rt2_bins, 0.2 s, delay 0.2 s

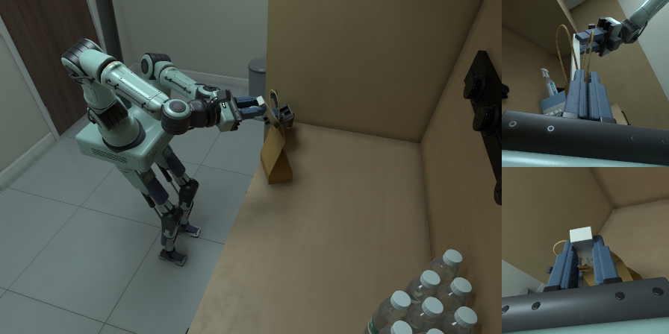R 525 -243 313, 70 70 -17, 59 -69 -41, 22. L 528 -100 195, -7 -79 60, -81 -31 -50, 6. Camera 725 -972 801, -21 70 -68, 96 29 0

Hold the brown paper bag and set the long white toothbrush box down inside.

0 131 131 123 123 129 130 209 128 128 128 128 128 128 255
